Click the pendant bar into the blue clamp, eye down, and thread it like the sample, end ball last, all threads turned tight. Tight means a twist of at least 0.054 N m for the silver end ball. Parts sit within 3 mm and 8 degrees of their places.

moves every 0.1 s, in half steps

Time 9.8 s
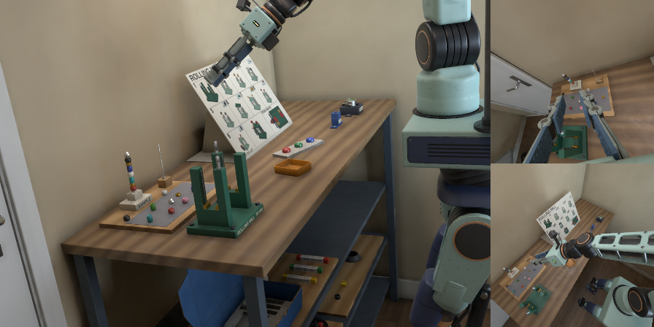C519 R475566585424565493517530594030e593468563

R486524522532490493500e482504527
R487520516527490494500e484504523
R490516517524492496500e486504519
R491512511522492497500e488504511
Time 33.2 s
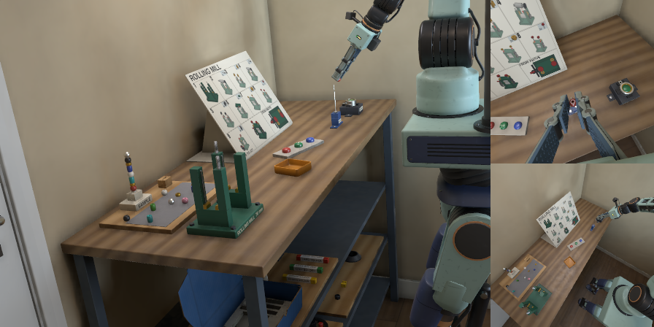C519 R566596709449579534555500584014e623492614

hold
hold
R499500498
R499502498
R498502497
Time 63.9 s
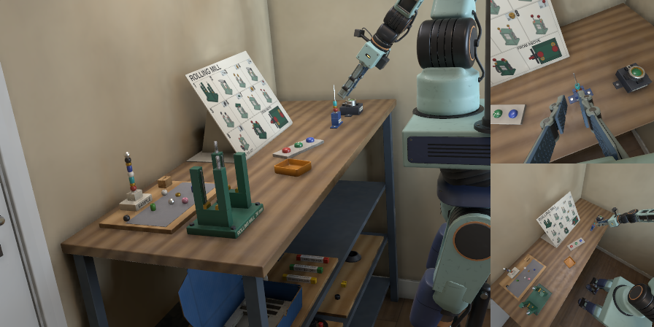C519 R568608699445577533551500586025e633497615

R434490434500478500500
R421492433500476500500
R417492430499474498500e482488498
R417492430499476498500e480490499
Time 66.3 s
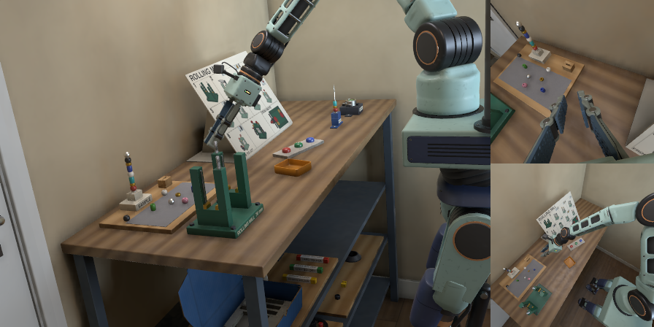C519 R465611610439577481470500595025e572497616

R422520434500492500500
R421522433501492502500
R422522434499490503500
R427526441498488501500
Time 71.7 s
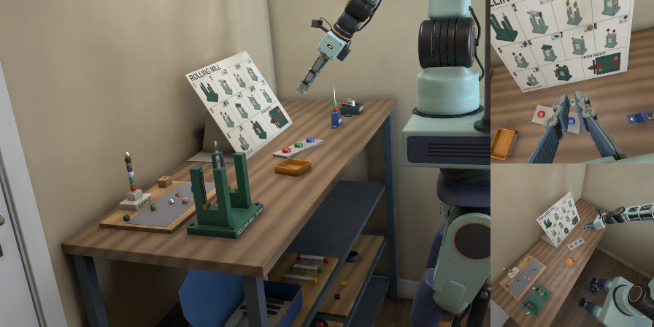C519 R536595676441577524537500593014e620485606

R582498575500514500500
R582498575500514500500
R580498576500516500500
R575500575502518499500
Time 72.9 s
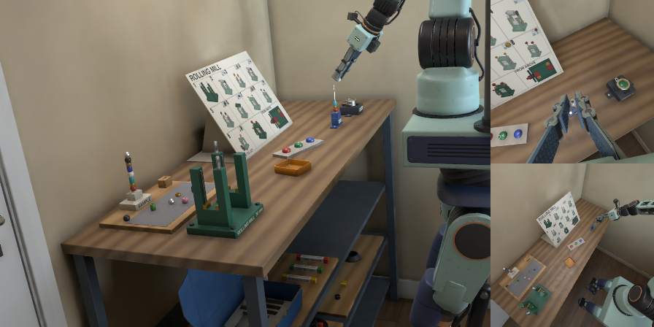C519 R566596708451577541563500577014e624490612

R491502504
R484504508
R482504509
R486504507
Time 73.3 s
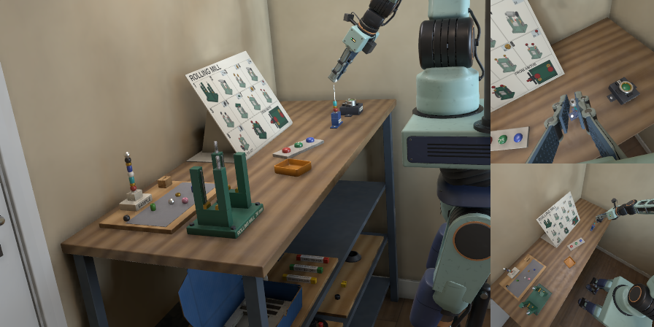C519 R563597710451577541563500577014e622491613

R491506504
R497508502
R500510500
R502512499
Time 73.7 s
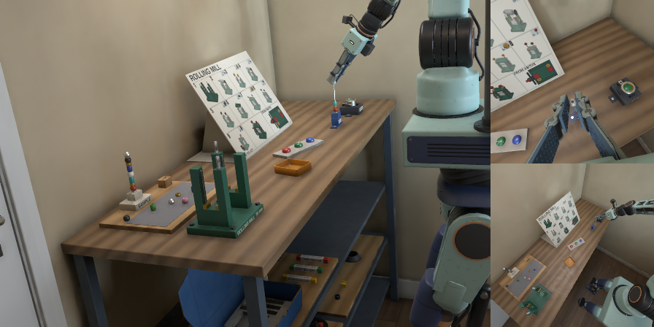C519 R562599710451577541563500577014e622492615

R500524500
R500536500
R500542500
R500544500
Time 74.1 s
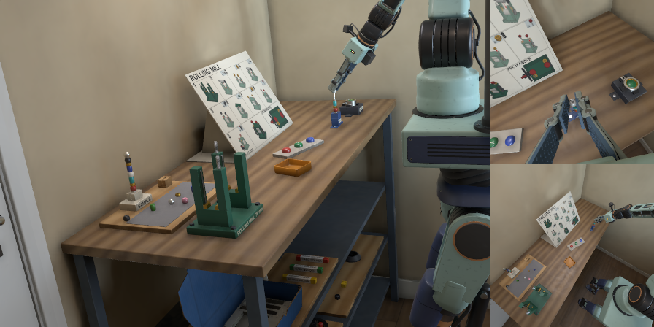C519 R562605710451577541563500577014e624496618

R500540500
R500534500
R500520500
hold
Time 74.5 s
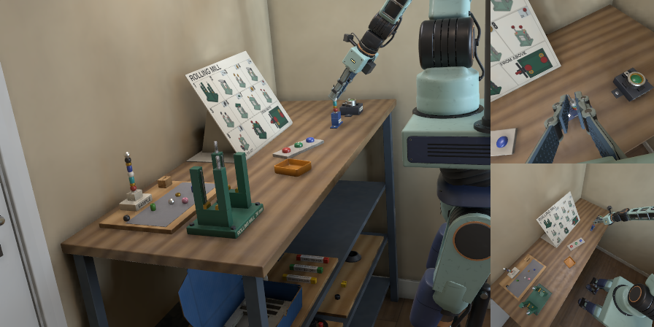C519 R562612710451577541563500577014e626500621

hold
hold
R500500500500500500510
R500500500500500500508
hold
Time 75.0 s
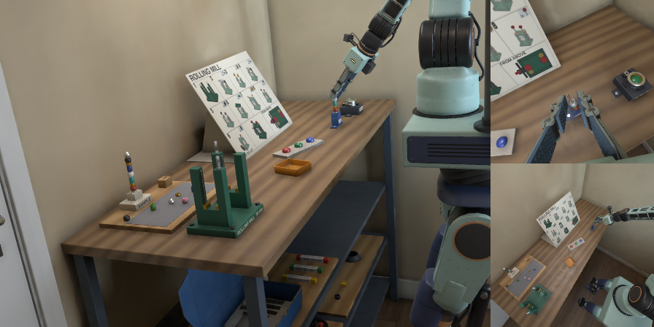C519 R562612710451577541563500577024e626500621

hold
R503498498
R519486485
R535474469
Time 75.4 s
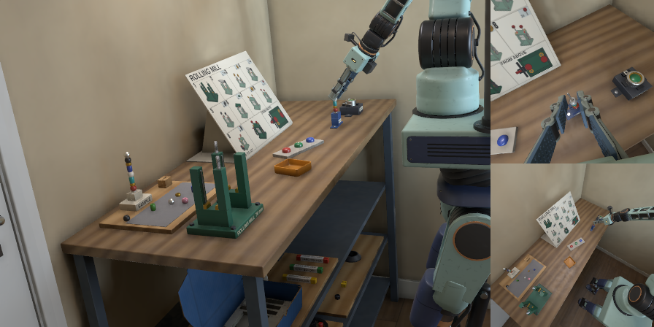C519 R564611709451577541563500577022e627499620

R540464456500498500500
R525466447498492501500
R484478436498482501500e523480466
R444490427498472501500
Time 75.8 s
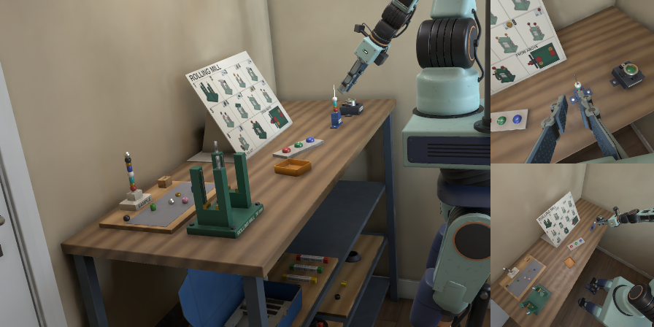C519 R568604697448577537558500581022e633493611

R422496423498468501500
R419496422499468503500
R420496421501468502500
R422496423499468503500
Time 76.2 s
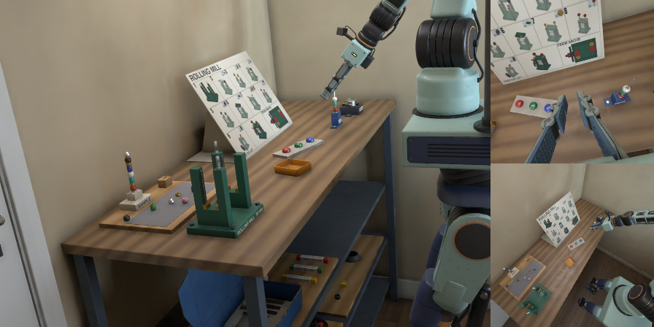C519 R551603680440576524538500593022e631491609

R419496422499468503500
R422498423498468501500e486504512
R420498421498466501500e482506517
R420500421499466503500e476506518
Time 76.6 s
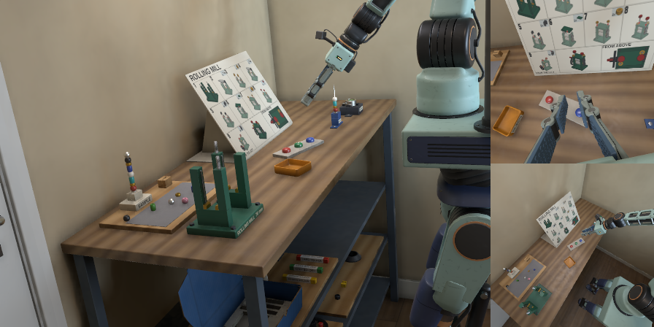C519 R535603665436576510517501599022e627492612

R422502423499468503500e471508522
R423504421499470503500
R423508421499472503500
R422510423499476503500
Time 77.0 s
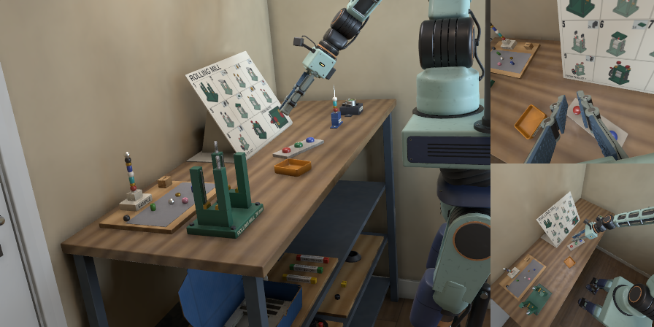C519 R516604645434574493491501600022e620493617

R422510423498480501500
R422512423498482501500
R425514425499484503500
R424516423499482503500
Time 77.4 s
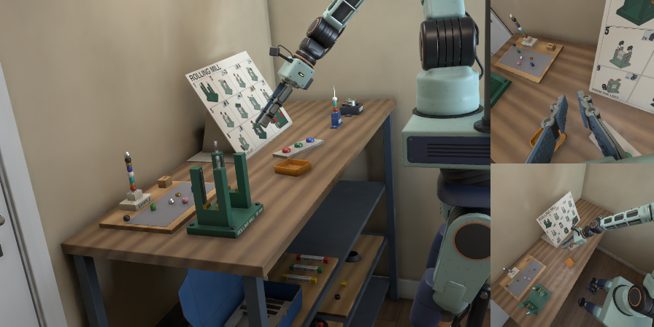C519 R499606628435574483476502597022e607496621

R423518424501484502500
R420520424501486502500
R423520424499486503500
R427520426499486503500
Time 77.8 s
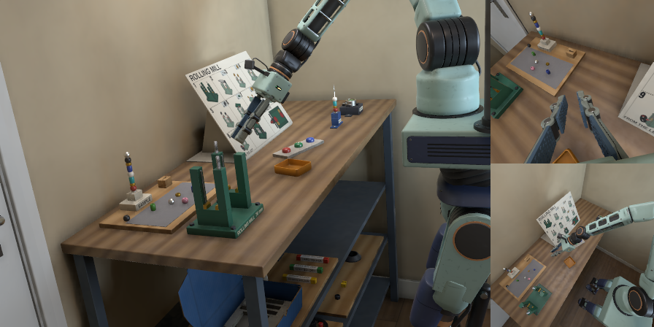C519 R482611611436573475465501594022e591500625

R425524428501486502500
R424526426501486502500
R427528431499484503500
R433530436499482503500e429544502
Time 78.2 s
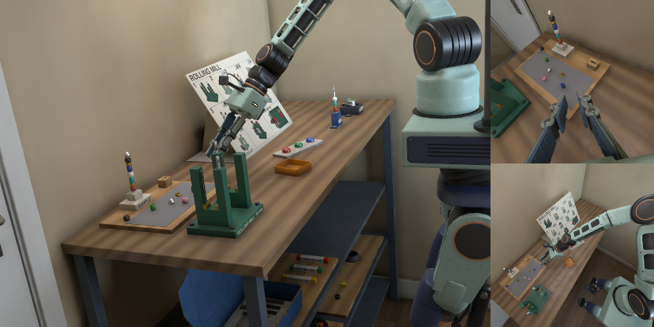C519 R465617595439572468454501589022e573507625

R445532450501482502500e439546502
R461528466501484502500e453538502
R483516485499490503500
hold
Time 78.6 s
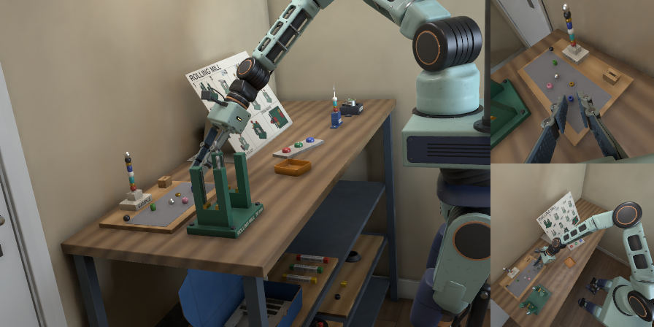C519 R456622587442572461444500583022e563515625

hold
R500498500
hold
hold
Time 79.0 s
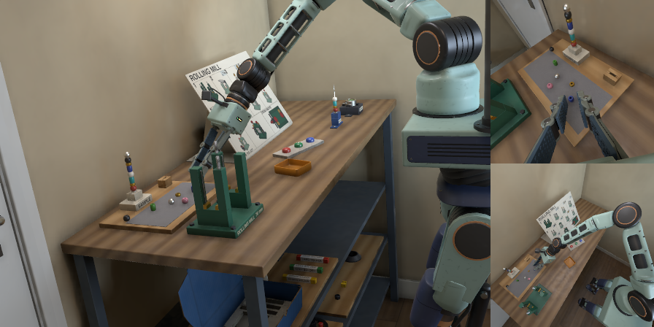C519 R456622587442571461444500583022e563515626

R491510489
R481520479
R483524478
R490522485
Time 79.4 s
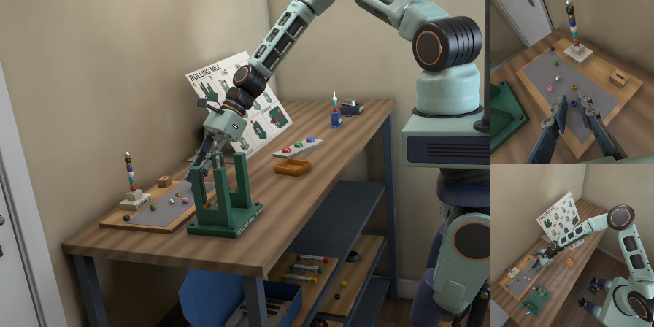C519 R453626583442571461444500583022e559518625

R495520496
R499520498
R499512498
R500504500
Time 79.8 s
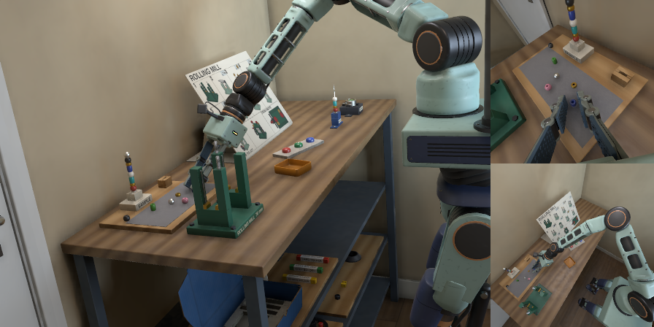C519 R453630583442571461444500583022e557521626

hold
hold
R500500500500500500486
hold
hold
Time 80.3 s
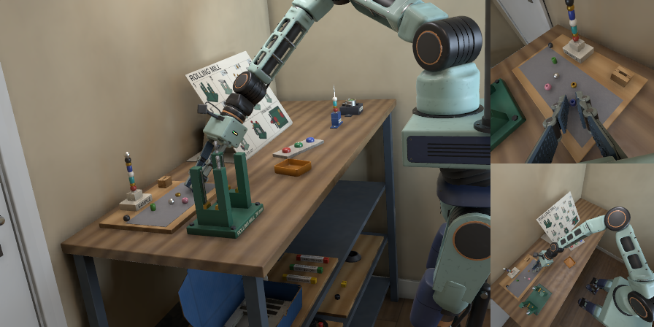C519 R453630583442571461444500583012e557521626

hold
hold
hold
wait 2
R508476504
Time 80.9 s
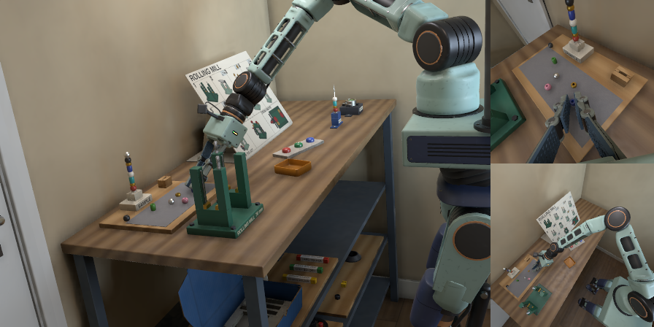C519 R453630583442571461444500583011e557521626

R518450512
R531442525502504499500
R540450538499508498500
R556458559499514498500
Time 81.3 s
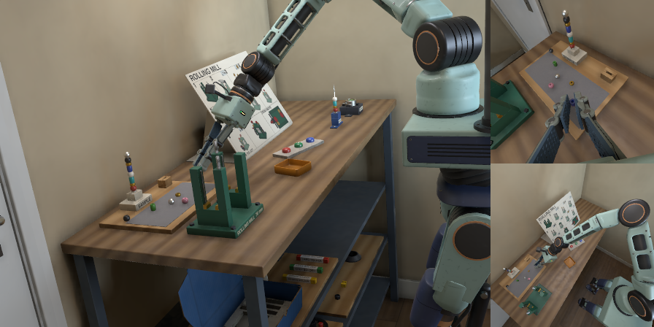C519 R460618590440572464448500585011e566511624

R568468572500518500500
R573472576498522501500
R571472577498522501500
R573472576500520500500
